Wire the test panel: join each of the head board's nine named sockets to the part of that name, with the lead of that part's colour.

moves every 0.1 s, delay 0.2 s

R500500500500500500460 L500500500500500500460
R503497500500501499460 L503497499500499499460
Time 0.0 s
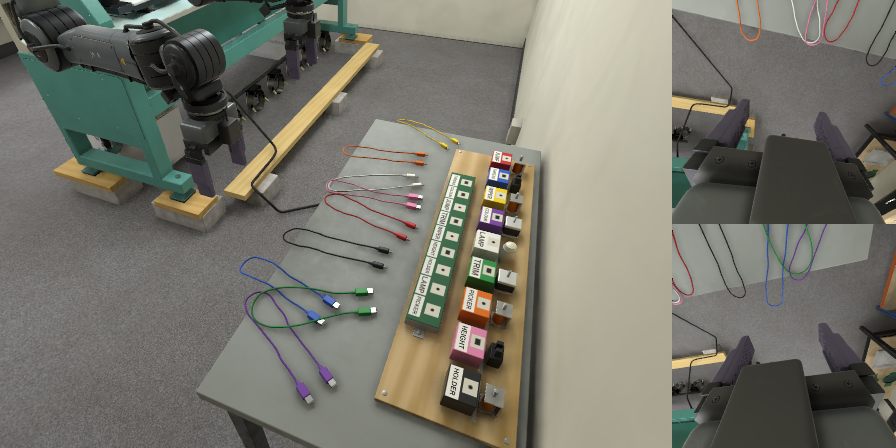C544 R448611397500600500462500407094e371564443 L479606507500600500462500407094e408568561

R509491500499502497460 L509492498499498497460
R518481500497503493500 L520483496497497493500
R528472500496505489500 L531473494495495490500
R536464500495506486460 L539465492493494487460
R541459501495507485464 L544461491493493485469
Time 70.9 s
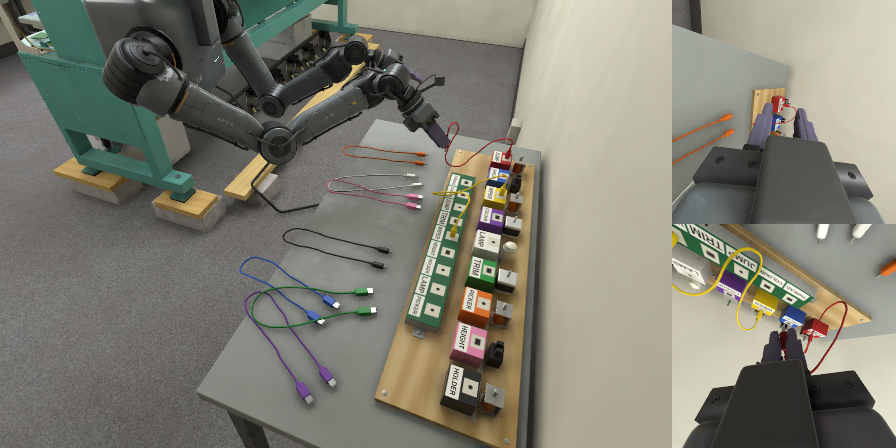C544 R576646472567571478496534594012e462635467 L564634546588545489540414469033e448661582

R510515458517521493500e502498501 L500500500529516496500
R507519468511514495500 L500500500527514496500
R506522477506508497500 L500500500524512497500
R504520486 L500500500518509498500
R502516492500501500500 L500500499511506499500
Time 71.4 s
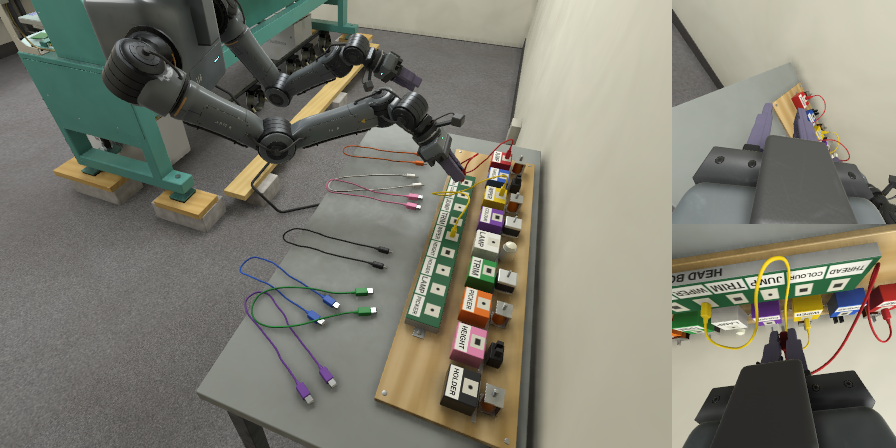C544 R582655450566571474536501593012e462635468 L564634546588545489518445418033e452657594

R501511497 L500501499505503499500
R500506499
hold
hold
hold
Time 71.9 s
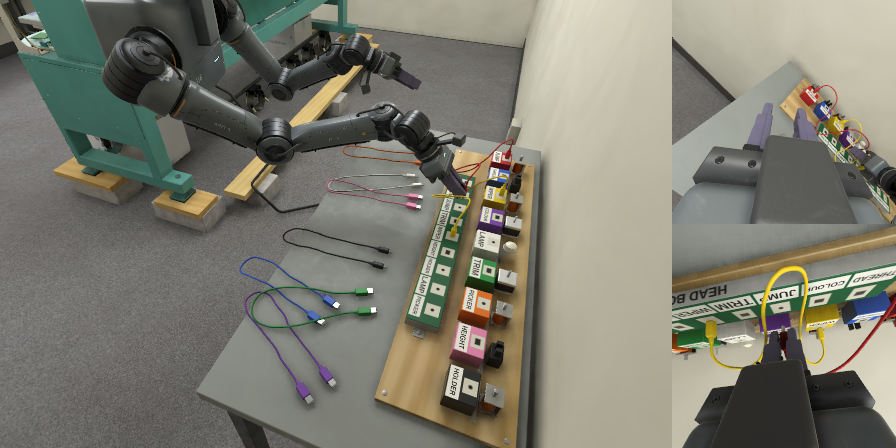C544 R582662447565571474538500593012e461636468 L564634546589545488510458410033e452656597

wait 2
R500503501
R500507501
R500512501500500499500
R500514501
R499513501
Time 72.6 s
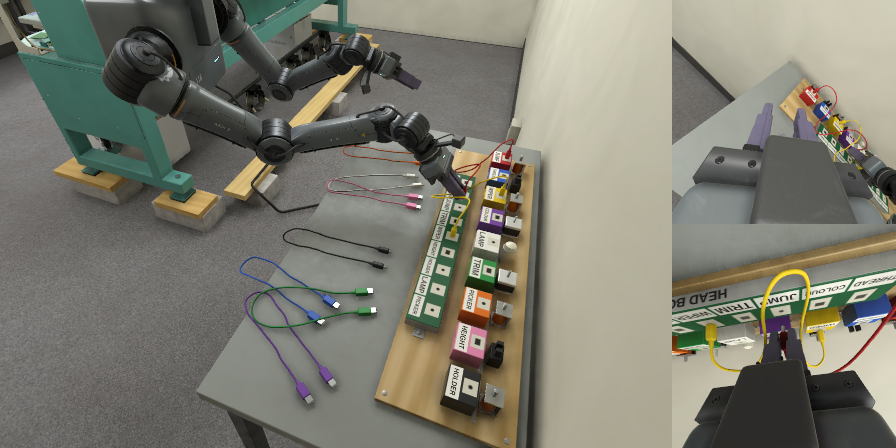C544 R583664447565571473538500593012e461636468 L564634546588545488510457410033e452656597

R499510500
R500507500
R500505500
hold
R499504501
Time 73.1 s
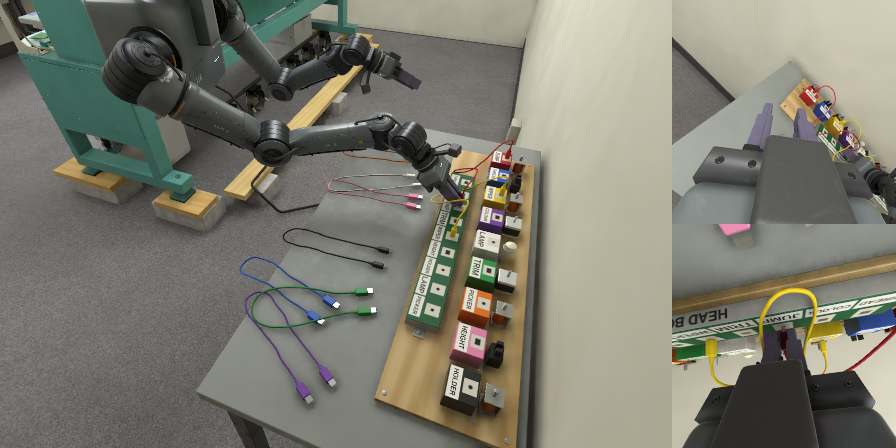C544 R582669447566570473538500593012e459638469 L564634546589545488510457410033e452656597

hold
hold
R498507500
R498511501e499503496
R496516501501500503500
R495522501502500505500
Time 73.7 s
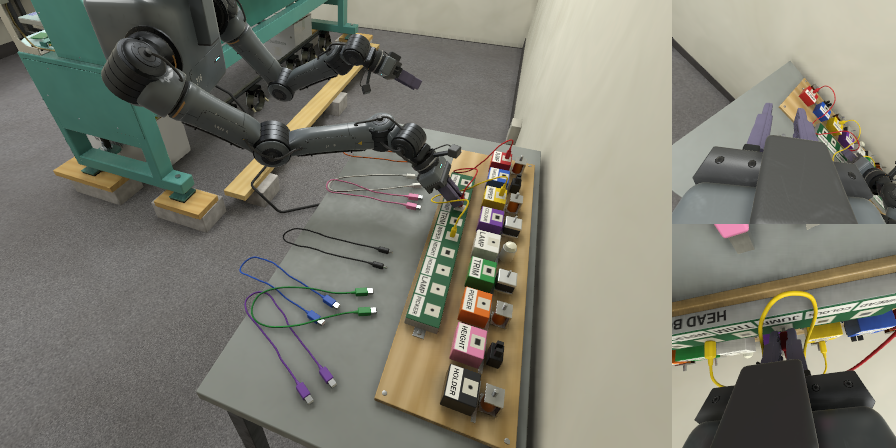C544 R583670447567569473538500593012e459639468 L565634546589545488510457410033e452656597

R494525502502500505500
R493525502502500505500
R493526502
hold
hold
R494519502501500503500
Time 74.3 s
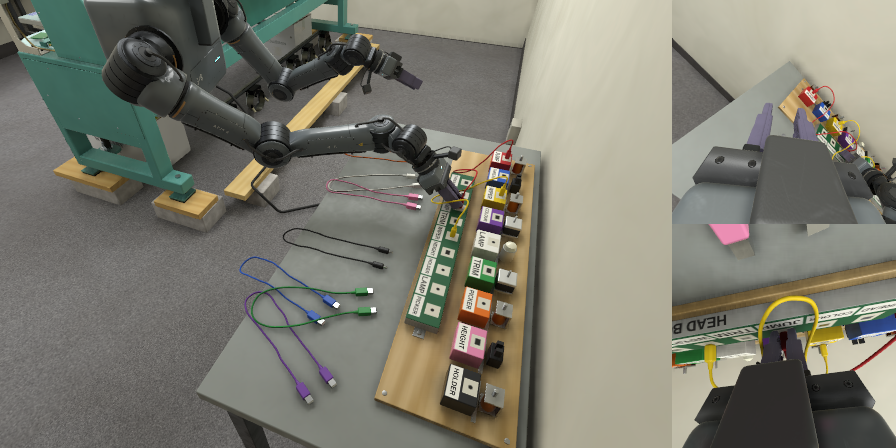C544 R583671447566570473538500593012e459638468 L565634545589545488510457410033e452656597

R496512501501500502500
R497505500501500501500 L497500502
R499499500500500500500
R499497500
hold
hold
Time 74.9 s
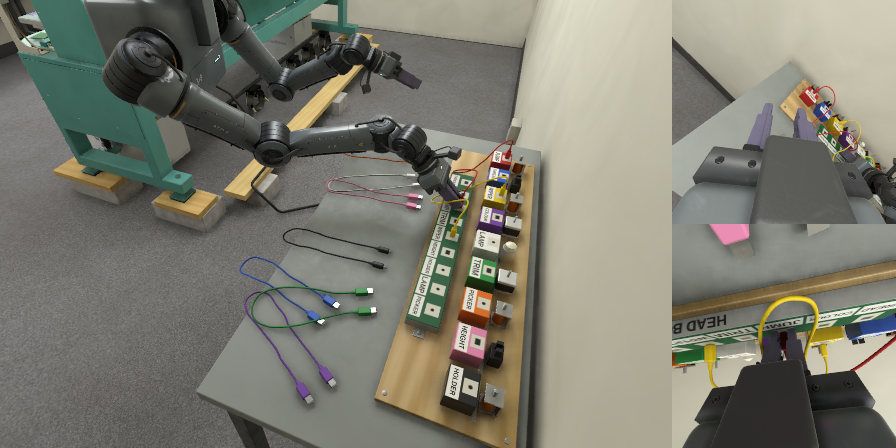C544 R583671447566570473538500593012e460638468 L565634546589545488510457410033e452656597

R499497500500500500521
R499498500
hold
hold
hold
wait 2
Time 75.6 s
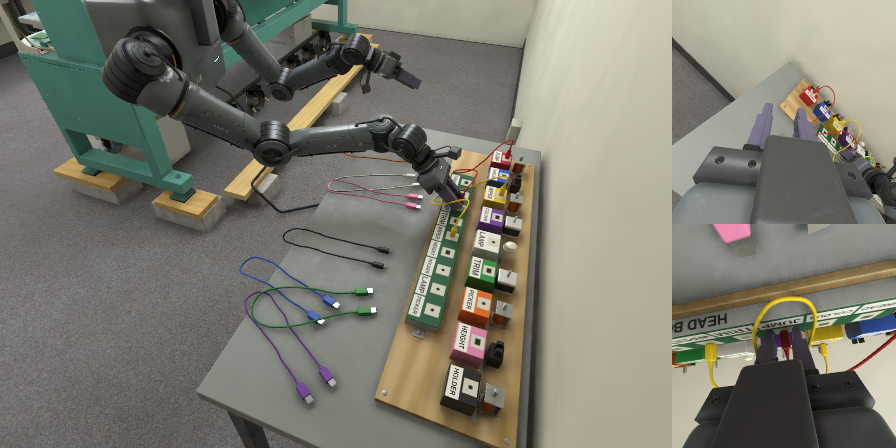C544 R582670447566570473538500593033e459638468 L564634546588545488510457410033e452656597

hold
R500501500
hold
R498499501
R495495502
R489489504
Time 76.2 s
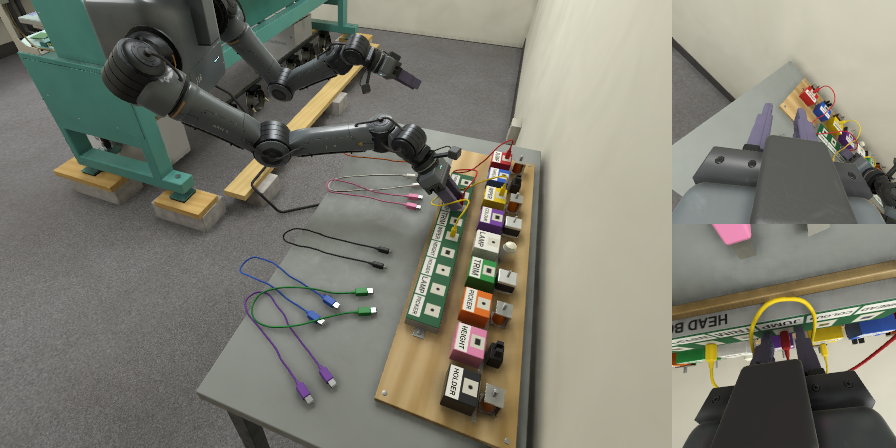C544 R582670447566570473538500593033e459638468 L564634546588545488510457410033e452656597

R481481508e489513500
R473475511499500500500 Le501499502
R468472512498499501500
R468473512494494502500 L500501498501501500500
R473478510487487504500 L501502494502502500500
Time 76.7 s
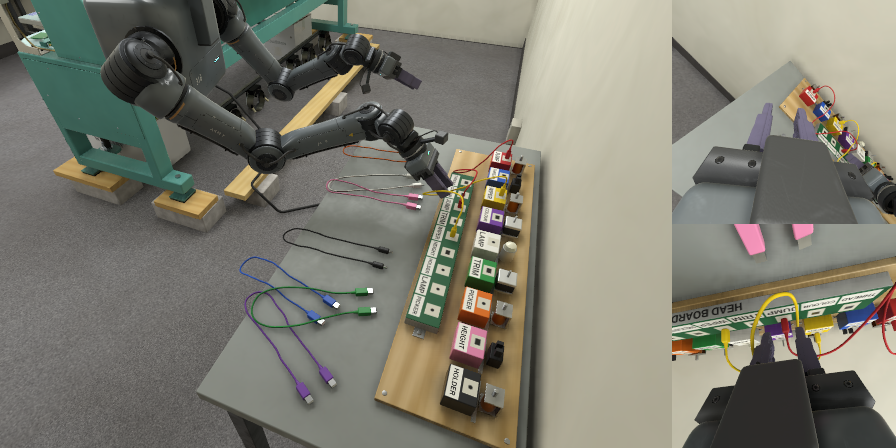C544 R570659452566570473537501593033e453645468 L564634546588545488510457410033e452656597

R480485505479479507500e496508467 L501503487503503501500
R488491500471470510500e496506459 L501504479505505501500
R493495497465466511500e494504459 L501505472506506500500
R495496496462465512500e493502461 L501507470507507500500
R496497497461464512500e492501463 L501508469508508500500
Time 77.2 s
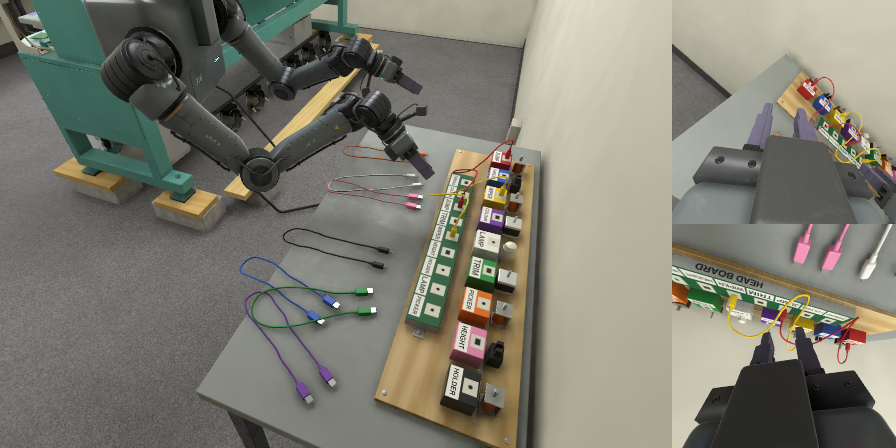C544 R560651454569567473491546589033e450649451 L565636537587547485504464407033e456654596

R496496497461464512500 L501507468508509500500
R495496497461465512500 L501507467508509500500
R495496497461466512500 L501507467508508500500
R496497497460467512500 L501507468508508500500
R496496497460467512500 L501508468508508500500
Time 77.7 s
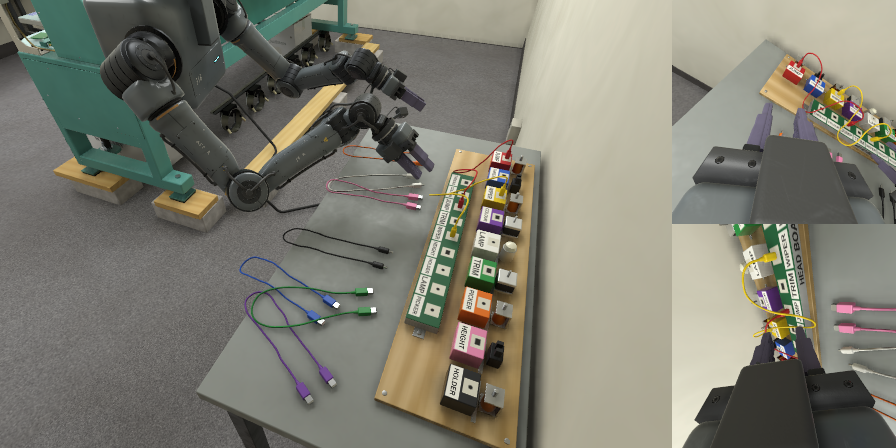C544 R557649453573562471438578510033e446648432 L566640519584550479488479403033e463650591

R496496498460468512500 L501508468507508500500
R496496498459469512500 L501507468507509500500
R496496498461470511500 L501507469507509500500
R496496497464473511500 L501506472507508499500e511490488
R496498498471479509500 L500505478506506499500
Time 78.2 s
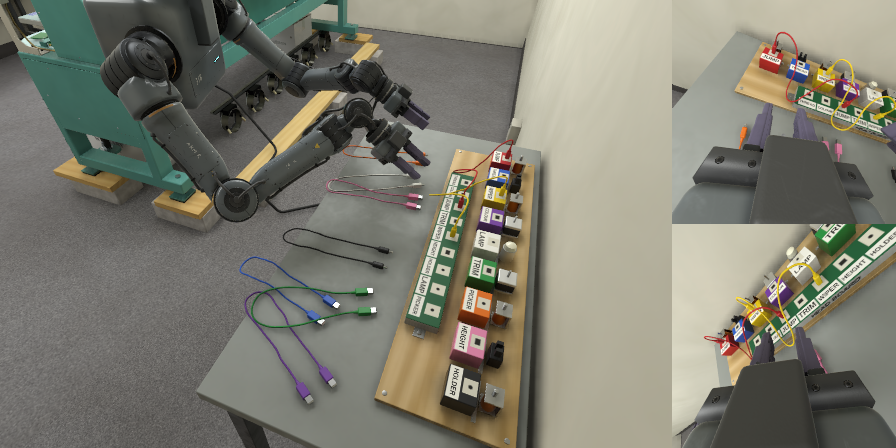C544 R555647451578556471447534423033e443644418 L566644501581553474473494404033e469646582

R498498499480486506500 L500503486504504500500
R499499500489492503500 L500502492
L500501497500501500500
L500500500
hold
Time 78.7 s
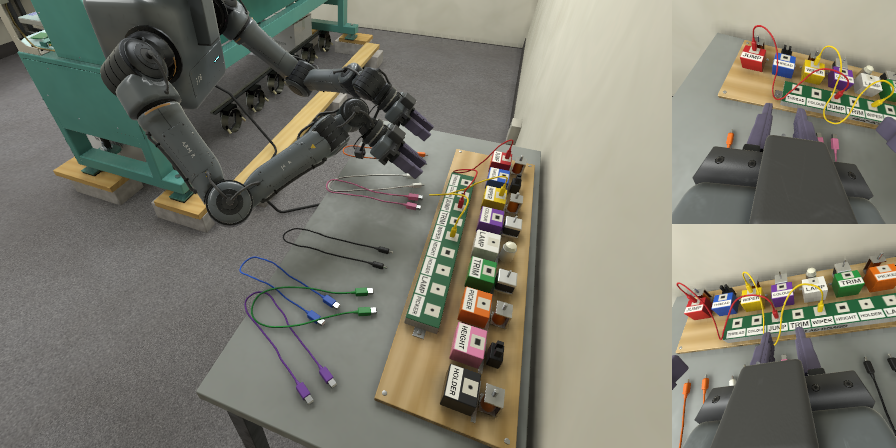C544 R554646451579554471466499406033e442641413 L567646494579554471466500406033e472643579

hold
R498507503501500502497 L496509498501500504497
R496515506502500505500 L493519496503500508500
R493525510503500509500 L492528493504500510500
R492533513504500511500 L493533492505500512500
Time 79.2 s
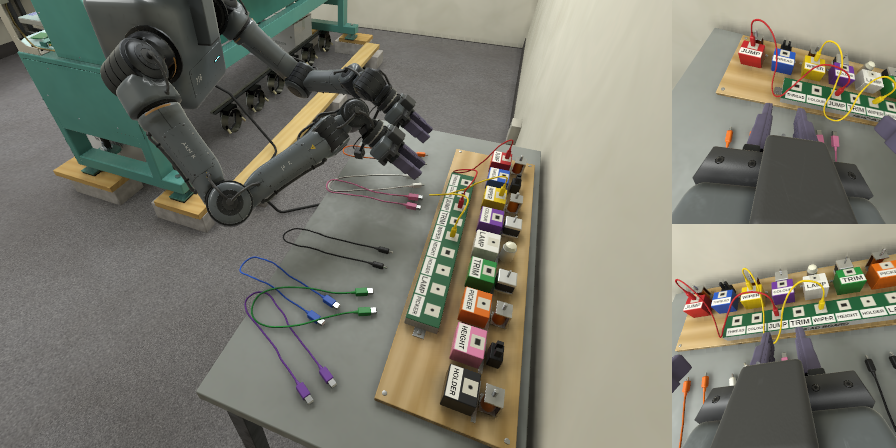C544 R553649452577557472466500406030e441643415 L565650493576559472466500406033e471644576

R496533511504500510500 L498528492504500509500
R501527507503500508500 L503519494502500505500
R506518502502501505500 L505509497
R508510499 L504503498500500501500
R505504498
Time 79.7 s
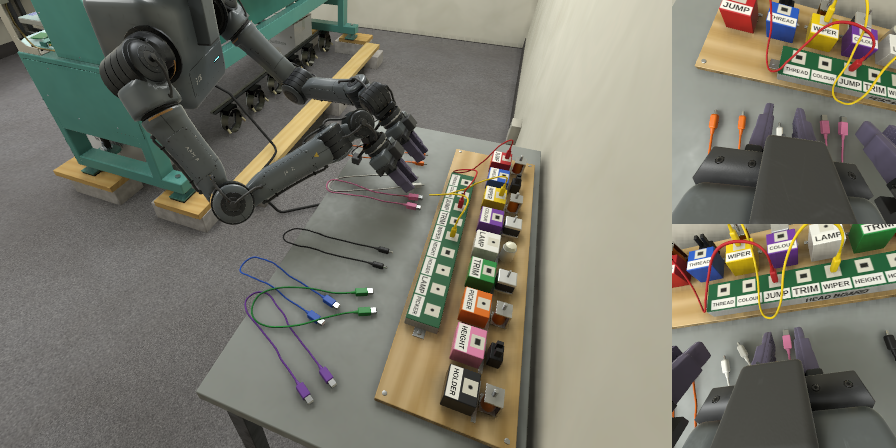C544 R552664457567570476466500406030e440651427 L565663490567570476466500406030e470645568

R502501499 L500500499
hold
R500500500
hold
hold
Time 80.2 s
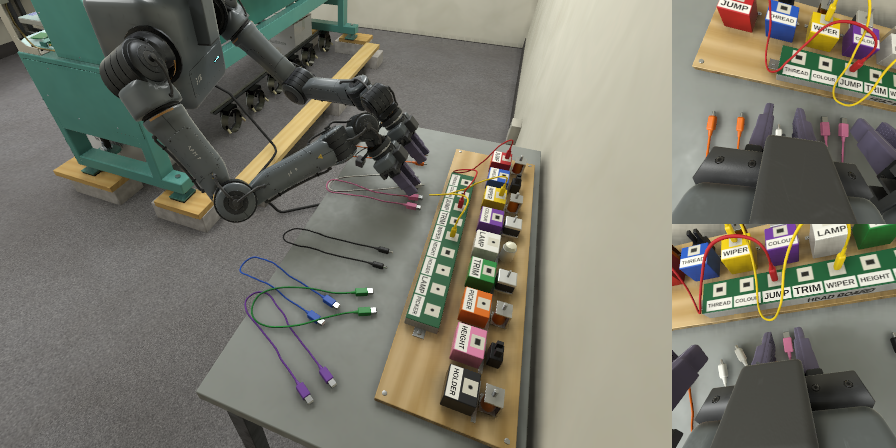C544 R554665456566571476465500406030e441650427 L565663489567571476466500406030e470644568

R500505500500499500500
R500512500
R500521500
R500526500e497499493
R500524500500499500500
R501518499
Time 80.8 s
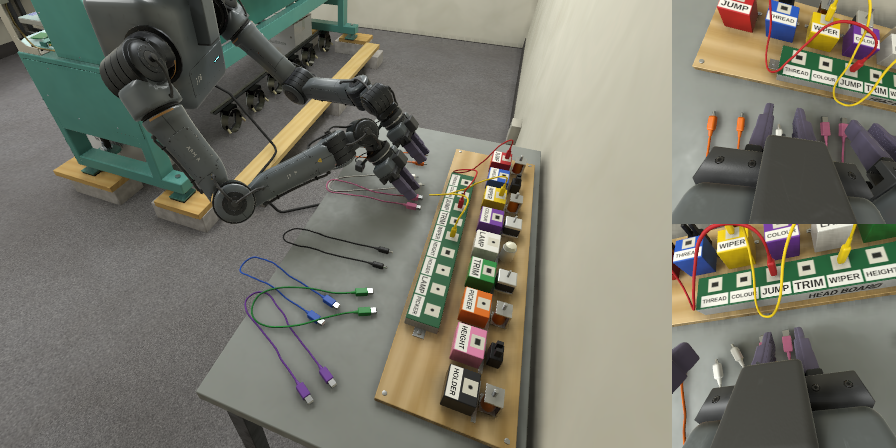C544 R554672456567571476466500406030e439651426 L565663489567571476466500406030e470644568

R500513500
R500508501
hold
R500501500 L500500500
R500501500500500500470
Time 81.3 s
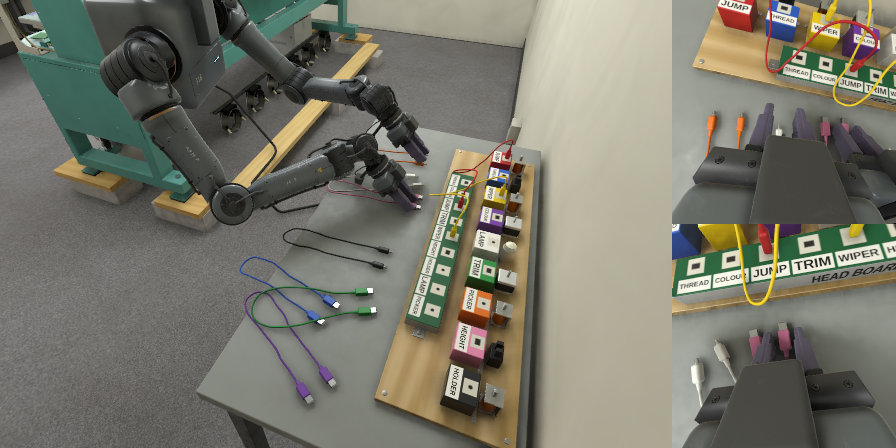C544 R554680456567571477467500406030e439651425 L565663489567571476466500406030e470644568

hold
hold
hold
hold
hold
hold
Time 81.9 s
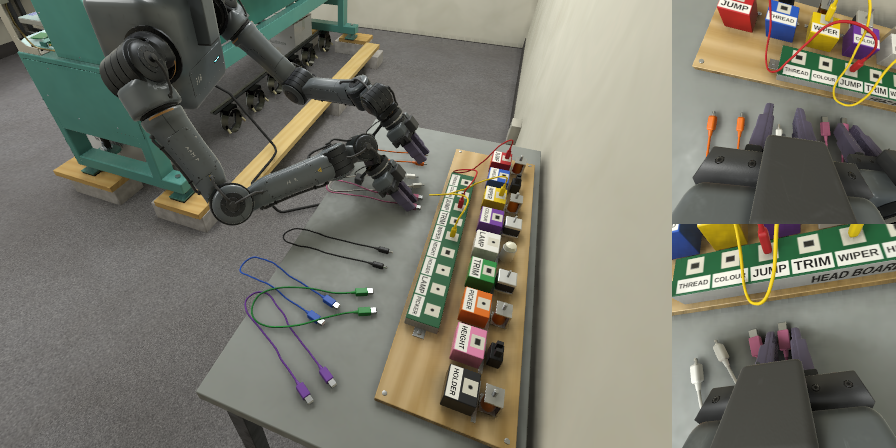C544 R554680456567570477467500406015e438651425 L565663489567571476466500406030e470644568

hold
hold
R500497500 L499500499500499500500
R500492499 L497500496
R499487492500499500500 L492499487500497500500
R497486484500497500500 L486499476500495500500
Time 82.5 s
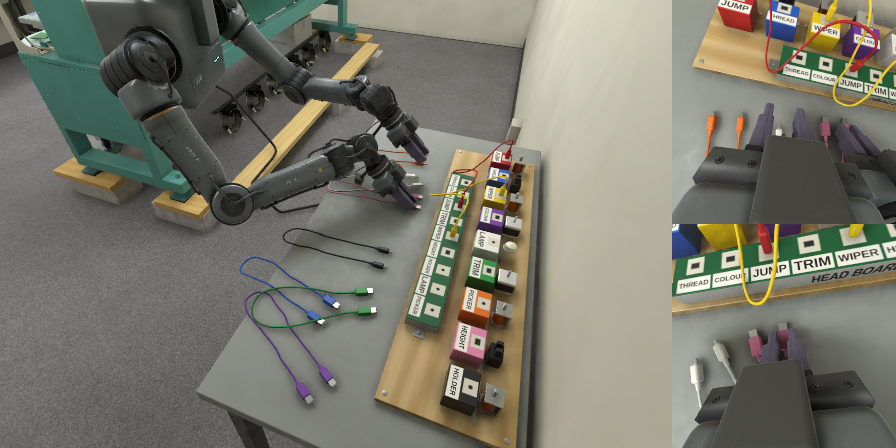C544 R554679456567571477467500406015e438651425 L565663489567571476467500406030e470644567

R495489472500495500500 L480499466500494500500
R493494464500494500500 L478499462500493500500
R492497462500494500500 L483501465500493500500
R493497465499494500500 L491503472500494500500
R495498474499496500500 L501505483
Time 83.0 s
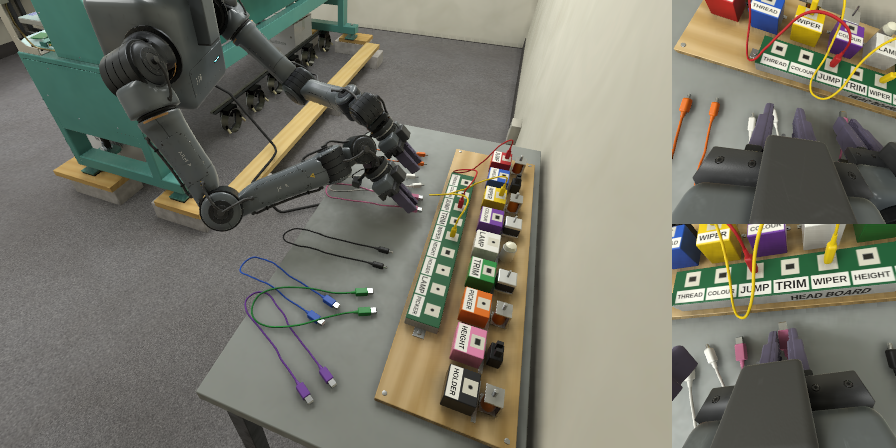C544 R551674443569571482475500403015e429656424 L556662473569571483477500403030e472639557

R497498484500498500500 L507507492
R499499493 L506505498500500500500
R500500498 L503502500
R500500499500500500500
hold
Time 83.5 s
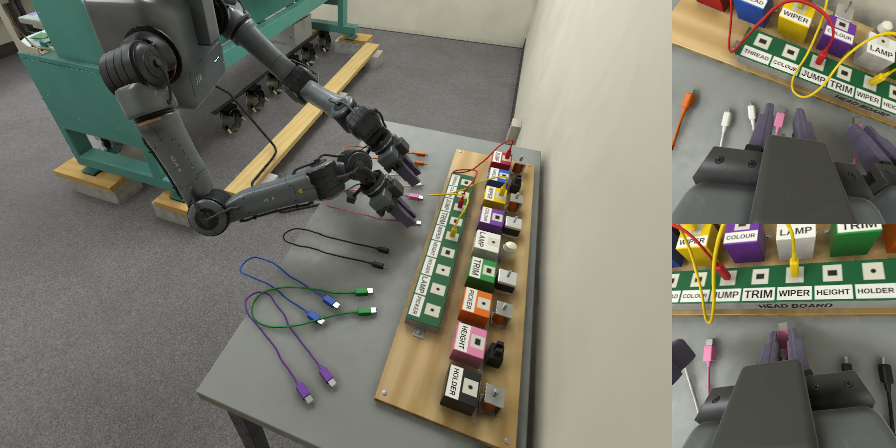C544 R549673432569571486480500402015e426657425 L557665466569571486481500402030e473636551

hold
hold
L500506500500501500500
L500513500500503500500
L500521500500504500500
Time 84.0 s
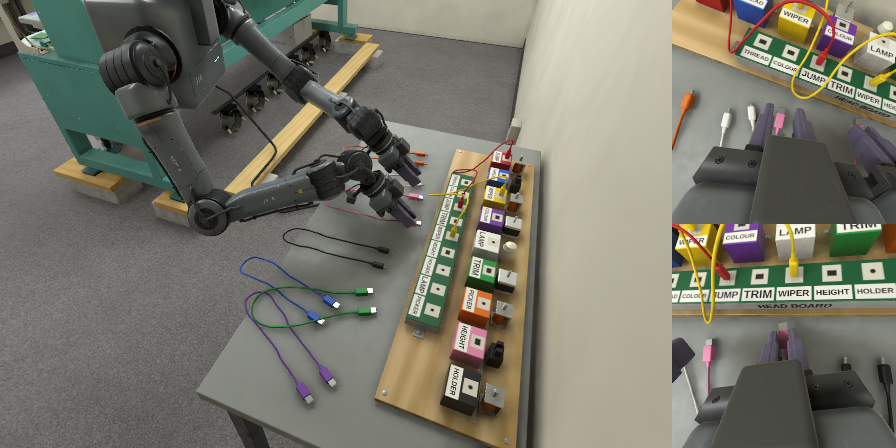C544 R549673432569571486480500402015e426657425 L557666466569571486480500402030e472636551

L501526500500505500500
L501524500500505500500
L500519500e500502503
L500513500500501500500
L501507500500501500470
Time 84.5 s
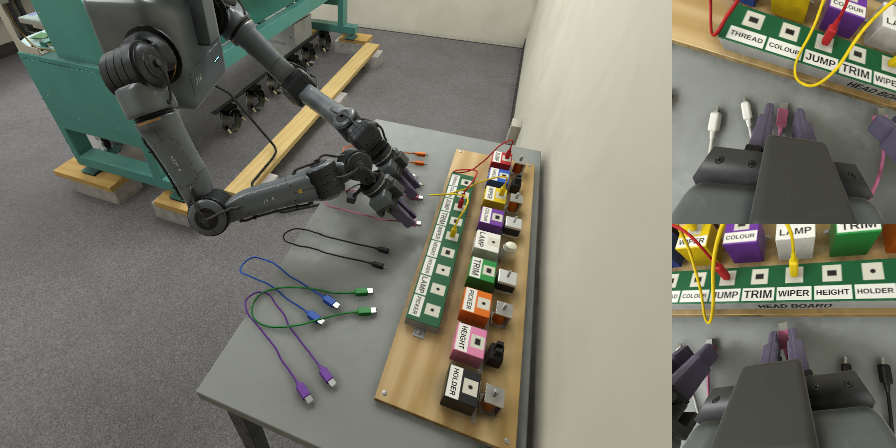C544 R549673432569571486480500402015e426657425 L557678466568571481473500404030e471639553

hold
hold
hold
hold
hold
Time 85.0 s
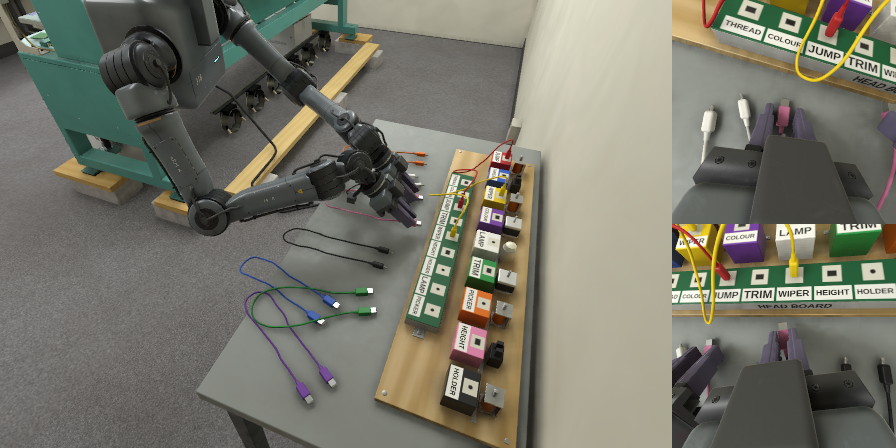C544 R549673432569571486480500402015e426657425 L557680466568571480472500404020e471639553

L500501500
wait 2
R500499500 L500497500
R500496501 L500491501500499500500
R500490502502501499500 L501480502499498500500
R501483503504503497500 L502472505497497499500
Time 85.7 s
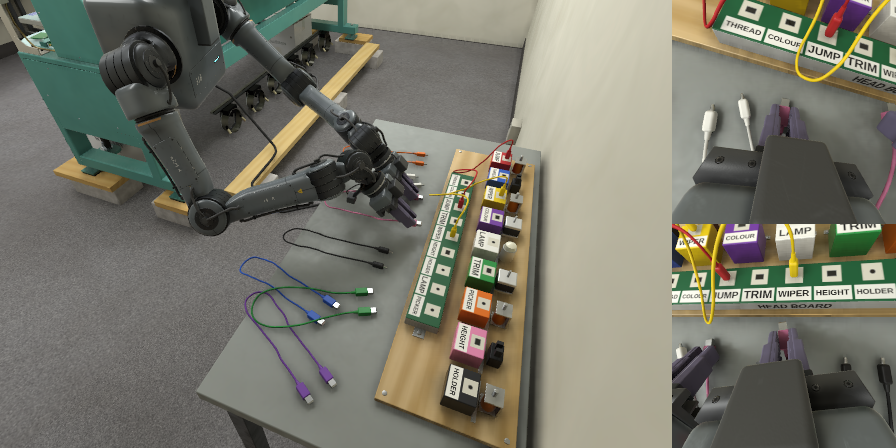C544 R549672432569571486480500402015e427658425 L557678466568571481473500404015e471639554

R503472506508508493500 L505465513493493498500
R505461510513512490500e505501508 L507462522489488498500
R505454514519516487500 L509459530485484497500
R506451515524519485500 L510458534481481496500
R506454515529520485500 L508460536478479496500
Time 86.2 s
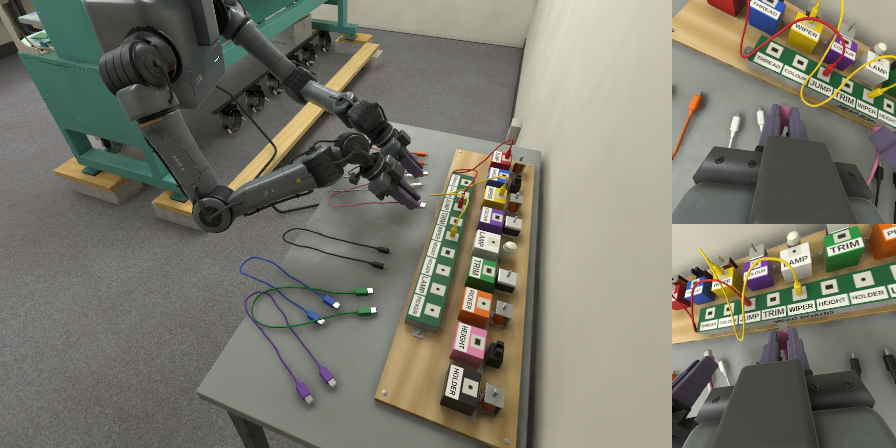C544 R551654436577562487465524410015e429659430 L560659476574565482490484402015e472641561

R505459514531520486500 L506463536475478497500
R504465512531519487500 L503465537471477498500
R504470509529517488500 L501467536469477498500
R503479507521512491500 L500471534470478498500e502498523
R502488505513507495500 L499475530473481498500e504496521
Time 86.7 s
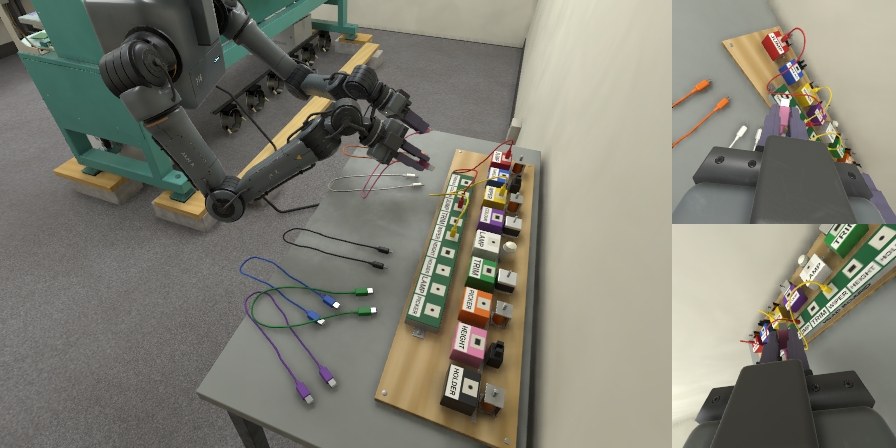C544 R554632444587548488452576457015e433659441 L562638496584553485526437427015e472644574

R501494502506503498500 L500481521480486498500e503497513
R500498500502501499500 L500489513488491499500
L500495505494496499500
hold
L500500500
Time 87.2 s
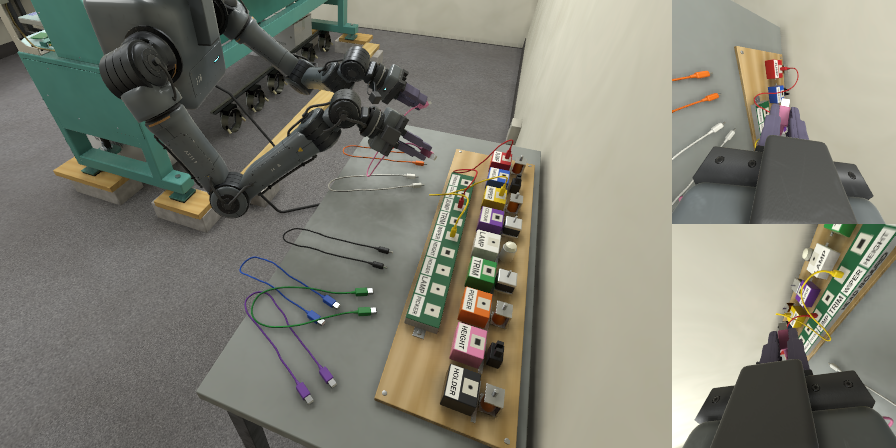C544 R554629445588545488453583470015e434659443 L562629507588546489538417459015e473642581

hold
hold
hold
hold
hold
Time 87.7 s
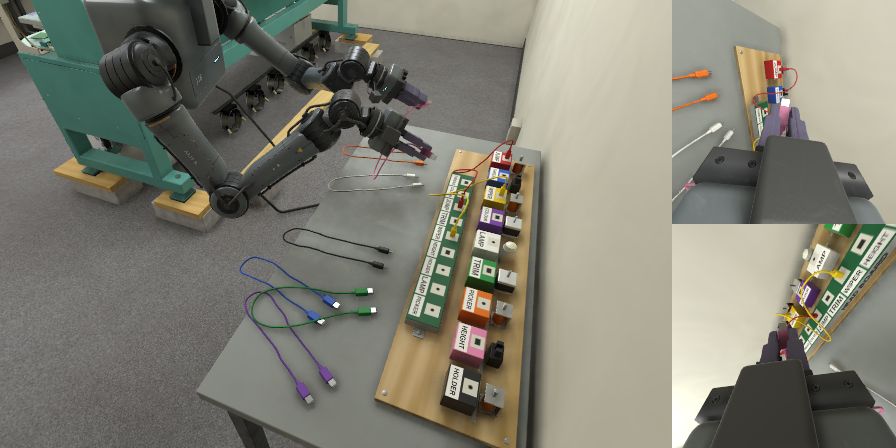C544 R554629445588545488453583470015e434659443 L562629507588545489538417459015e473642581

hold
hold
hold
hold
B499497500
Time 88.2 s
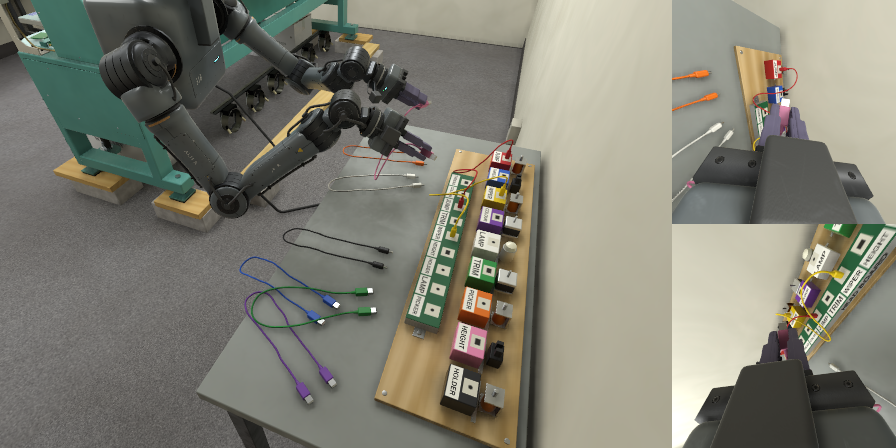C544 R554629445588545488453583470015e434659443 L562629507588546489537417459015e473642581

B497489502
B493478504
B490467505
B488458506
B486451508
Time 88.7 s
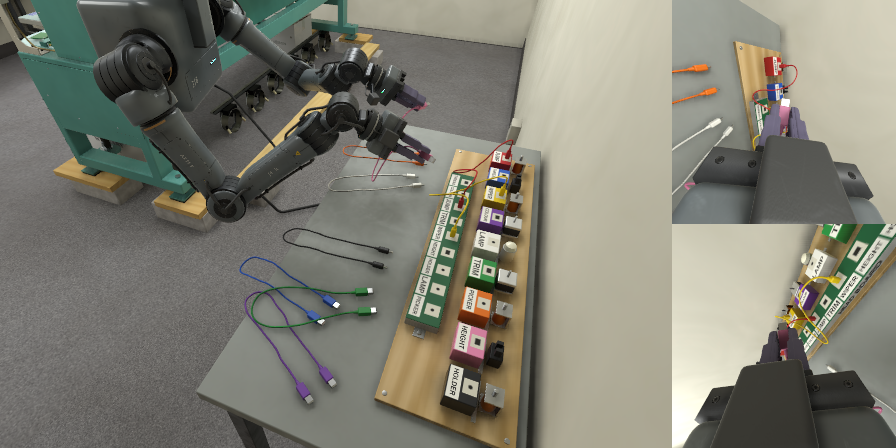C544 R551629438588545489454583469015e431659434 L558629500588545489538417459015e468643573

B484445509
B483441510
B483439510
B482438510
B482440509
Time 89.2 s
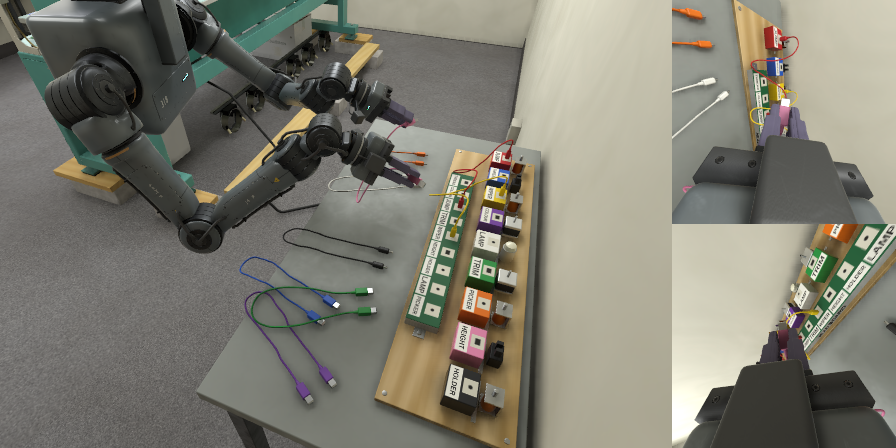C544 R541629414589545492455583468015e421659406 L546629476589546492539417461015e454642546

B484443509
B485448509
B487454508
B489462506
B492472504
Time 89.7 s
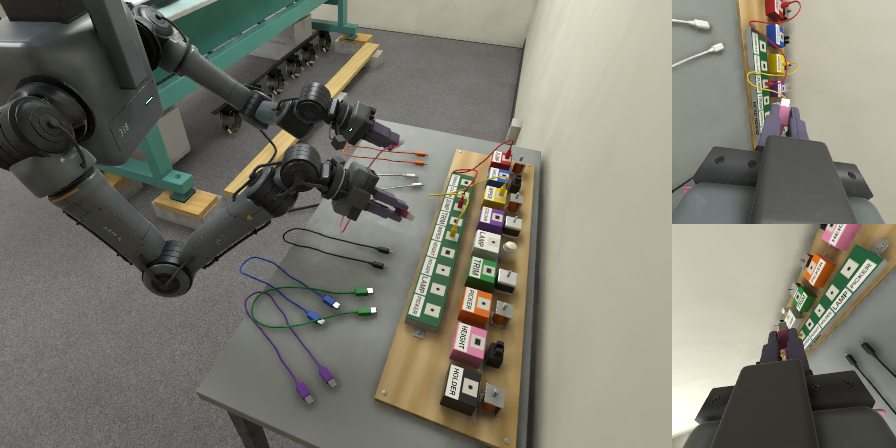C544 R532629389589545495456583466015e413659378 L535629452589546496541417462015e440642518

B494482503
B497492501
hold
hold
hold
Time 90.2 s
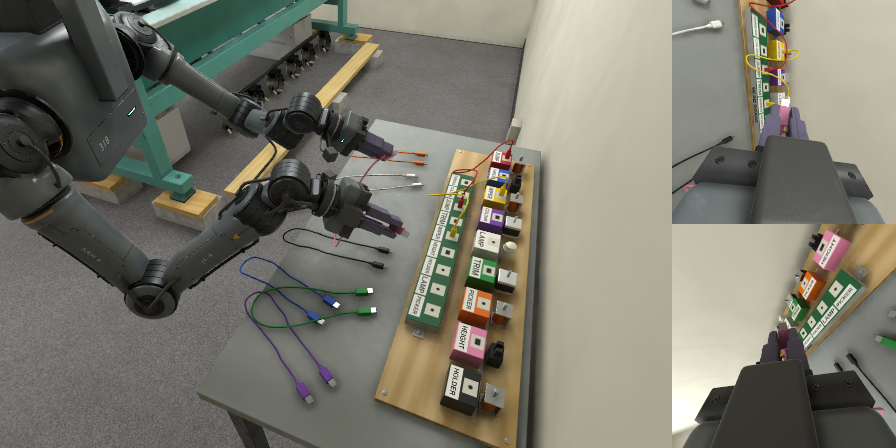C544 R529629382589545496456583466015e410659370 L532629445589546496541417462015e436642510

hold
hold
hold
hold
hold
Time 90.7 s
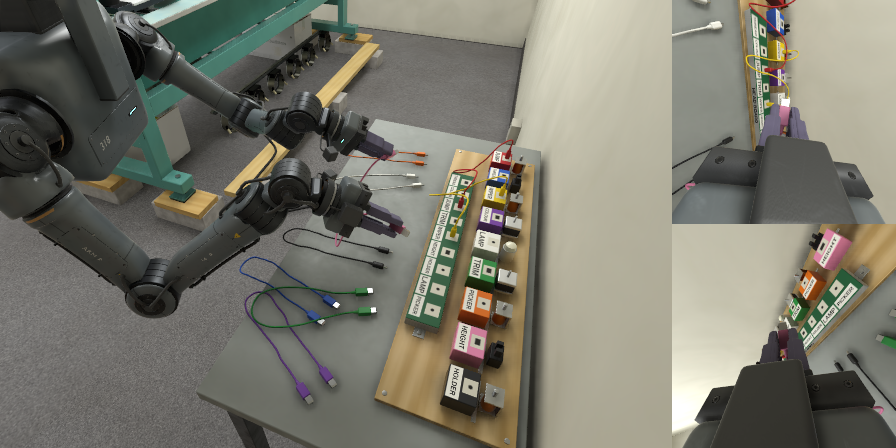C544 R530629382589545496456583466015e410659370 L532629445589546496541417462015e436642510

hold
R503501497504503501500 L501501497499500500500
R507503493510507501500 L504502494497501501500
R513506487519514502500 L507503489495501502500
R518509482526519502500 L510504485494502502500
R522510479530524502500 L512504482492502502500
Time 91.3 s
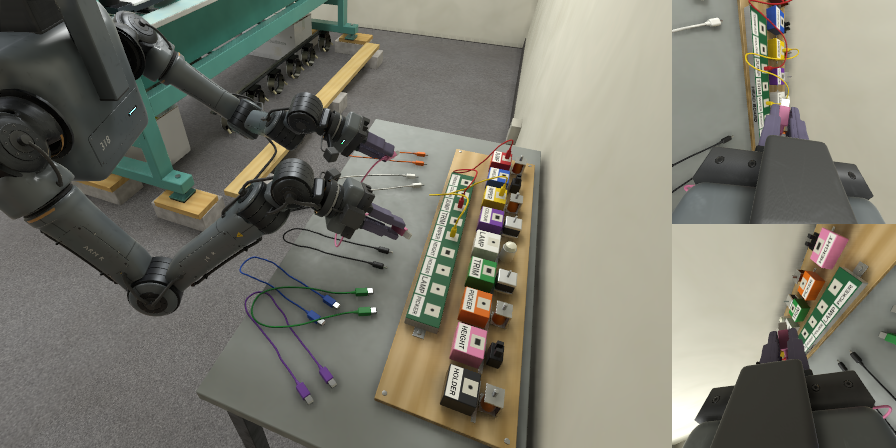C544 R532630380588547494453586479015e413658372 L533630443588546494542416465015e435645506

R524511477533527502500 L512505480491502503500
R524511476534529501500 L513506479492502503500
R524511476534530500500e525479516 L513506480492502503500
R524511476533530499500e526475515 L513505480492502504500
R524511476532531499500e528471516 L513505480492502504500
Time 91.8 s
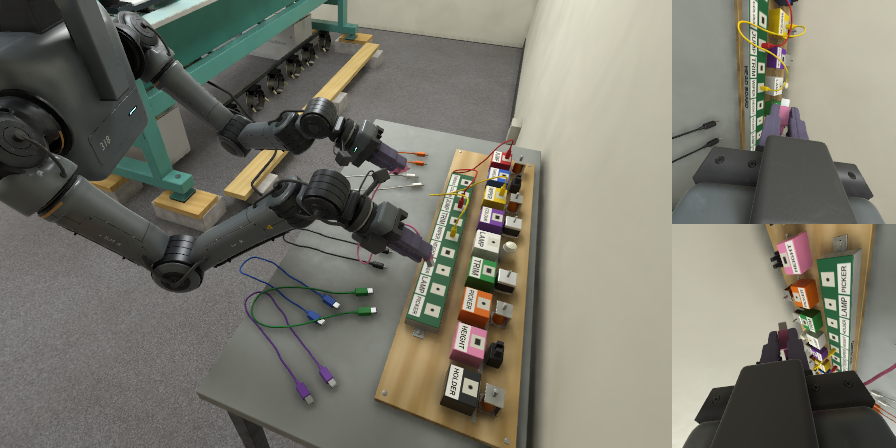C544 R545636368581557485459573554015e426649383 L540633432585549484545414476015e431647489

R524511476531532498500e529467515 L513505480492502504500
R524511476530532497500e528463511 L512506480492502504500
R523512477528531497500e526461505 L511505481492502504500e504489485
R522514478525529497500e524462499 L510504483494501504500e506489492
R520519481518522497500 L507503489496501503500e506492495
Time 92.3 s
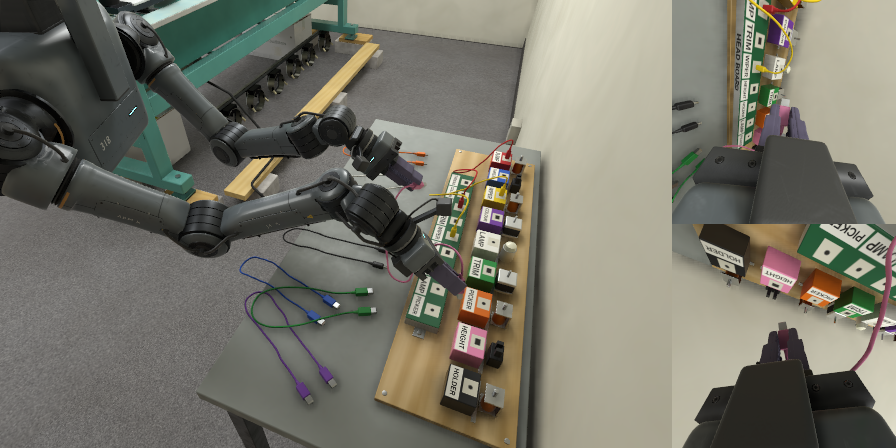C544 R558643355571566477508525596015e441630389 L547636421580553473551415487015e431642476

R516522484511514498500 L504501492497501501500e504496498
R511523488506507499500 L501502497e502498500
R507520493
R504513497 L500500501500500501500
R501508498 L500500501
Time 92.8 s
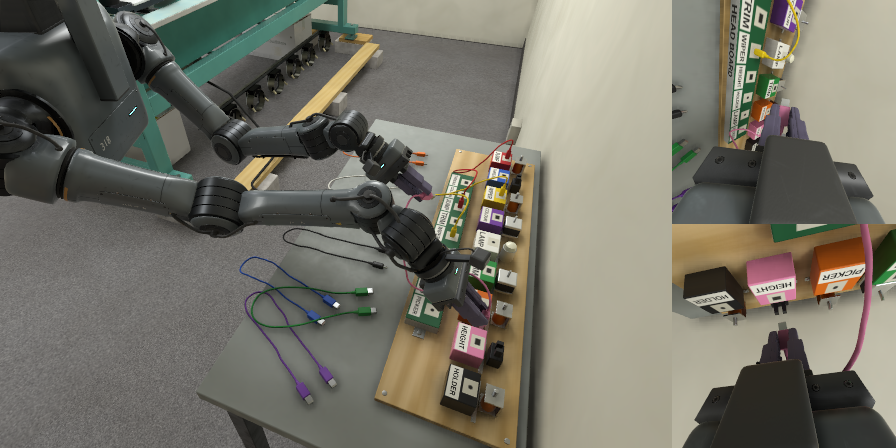C544 R567654347566570473537500593015e447619385 L550637416578554468554416492015e433640475

R500503499
R500501499
hold
hold
hold
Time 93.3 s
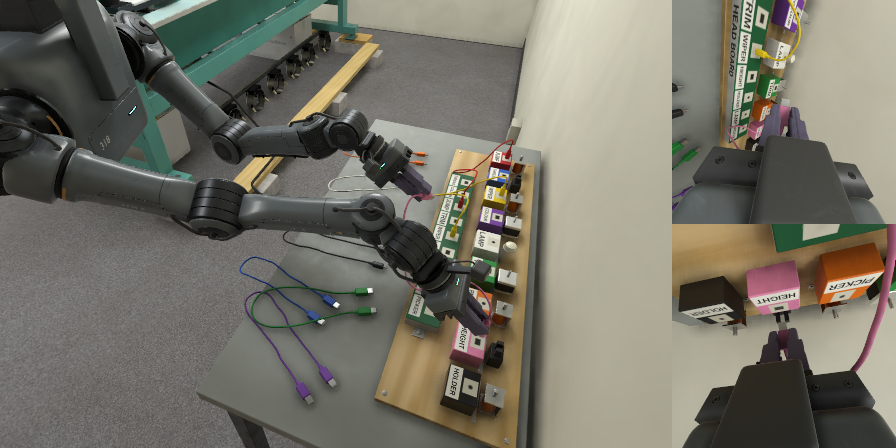C544 R568657346566570473537500593015e447619384 L550637416578554468555417492015e433640474

R500503500
R499508499
R499512499500500499500
R499514499
R499512500
R499509500
R500508500
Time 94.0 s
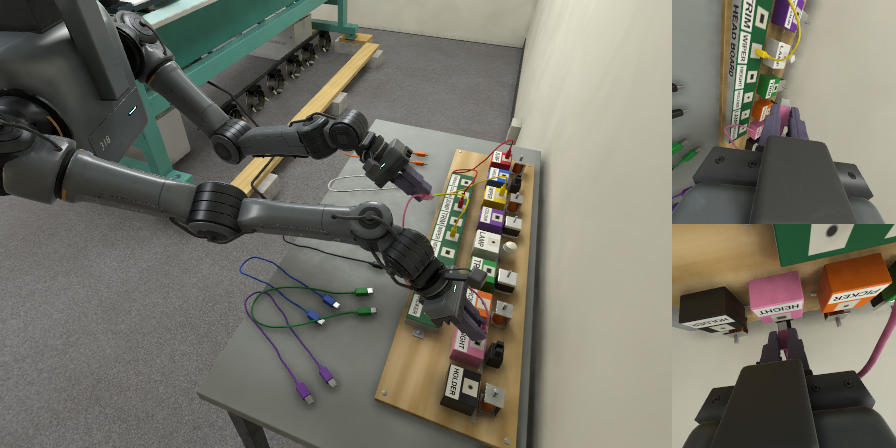C544 R567663346567570473537500593015e446621384 L550637416578554468555417492015e433640474

R500507500
R500505499
R500504499
hold
hold
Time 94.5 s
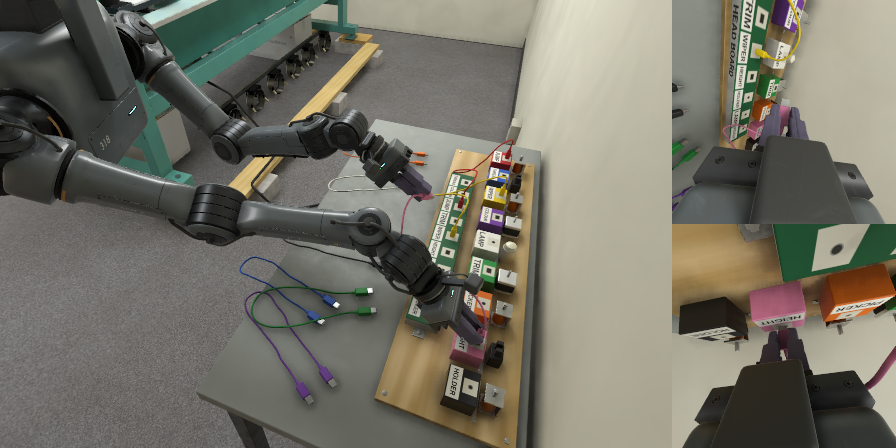C544 R567665346567569474537499593015e446622384 L550637416578554468555417492015e433640474

R499507500
R498511501
R497517501501501502500
R496523502502500504500
R495524502502500505500
R493526502502500505500
